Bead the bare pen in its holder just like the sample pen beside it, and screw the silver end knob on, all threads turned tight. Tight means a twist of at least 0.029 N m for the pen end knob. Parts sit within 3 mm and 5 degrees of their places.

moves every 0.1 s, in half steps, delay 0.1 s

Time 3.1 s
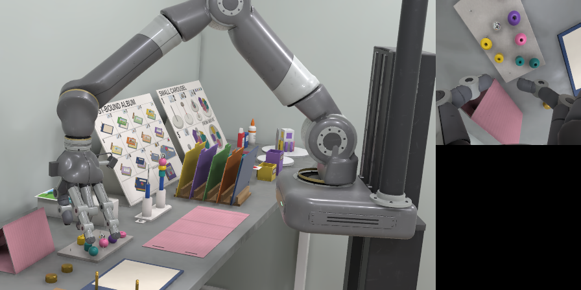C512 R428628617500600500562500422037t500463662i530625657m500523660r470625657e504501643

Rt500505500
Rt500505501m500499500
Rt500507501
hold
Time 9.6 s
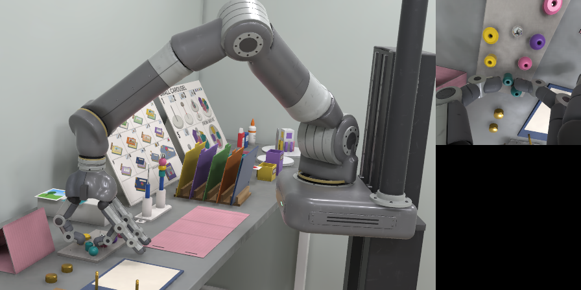C512 R437638616500600500600500490016t500479658i530622659m500518660r470622659e514511594

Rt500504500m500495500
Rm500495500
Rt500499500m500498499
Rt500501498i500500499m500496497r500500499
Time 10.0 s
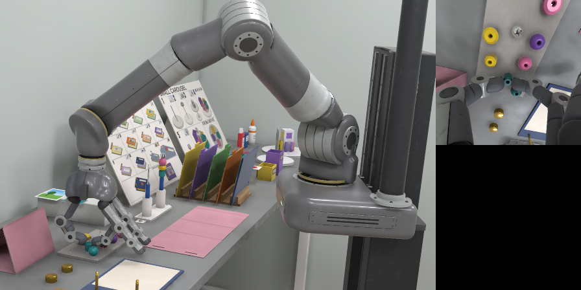C512 R437637616500600500600500490010t500481659i530622660m500515661r470622660e514511594

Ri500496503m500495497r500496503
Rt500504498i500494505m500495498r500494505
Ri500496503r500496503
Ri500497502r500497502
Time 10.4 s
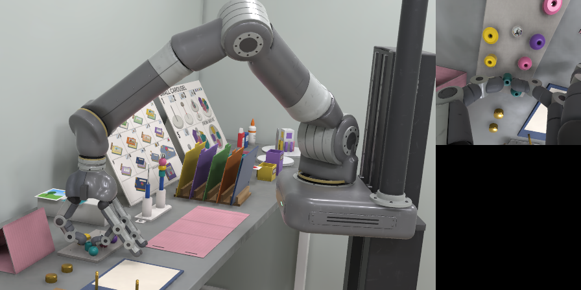C512 R437638616500600500600500490010t500481658i530614666m500514660r470614666e514511594

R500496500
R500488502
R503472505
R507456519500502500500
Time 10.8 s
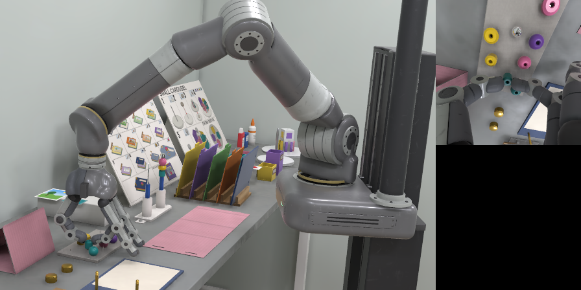C512 R437636616500600500600500490010t500481658i530608670m500514660r470608670e515511594

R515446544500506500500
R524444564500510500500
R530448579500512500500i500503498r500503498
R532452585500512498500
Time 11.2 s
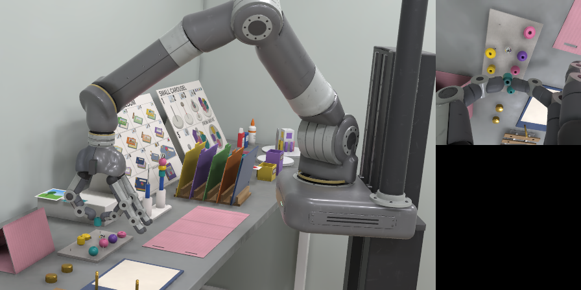C512 R441624627499600500599501485010t500481658i530608670m500514660r470608670e519503599

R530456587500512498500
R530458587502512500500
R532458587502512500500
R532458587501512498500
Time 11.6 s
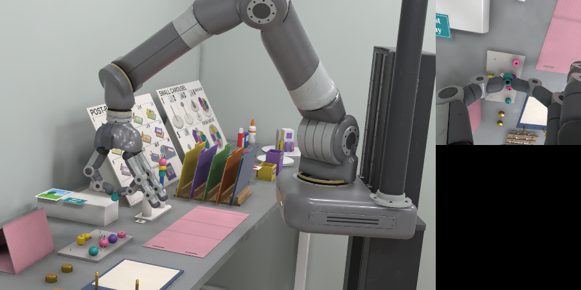C512 R447614646499600500597501476010t500481658i530609669m500514660r470609669e523496607

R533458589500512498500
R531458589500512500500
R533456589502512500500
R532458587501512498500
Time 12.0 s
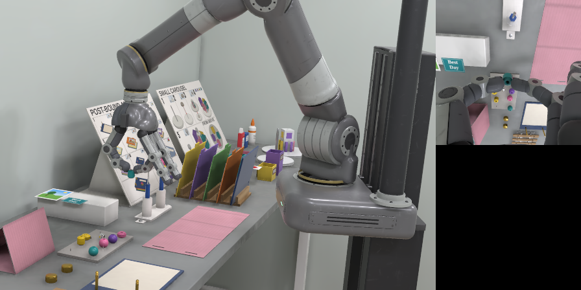C512 R455605666499600500594500467010t500481658i530609669m500514660r470609669e527490616

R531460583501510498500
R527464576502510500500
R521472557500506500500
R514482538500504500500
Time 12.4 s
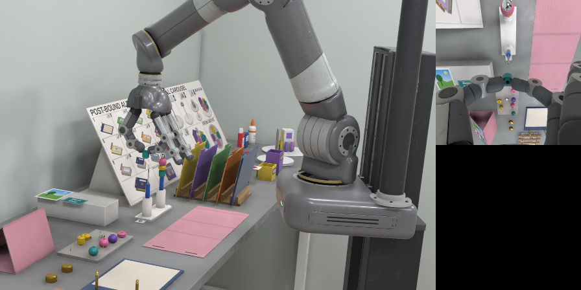C512 R461596684500600500591500460010t500481658i530609669m500514660r470609669e529487623

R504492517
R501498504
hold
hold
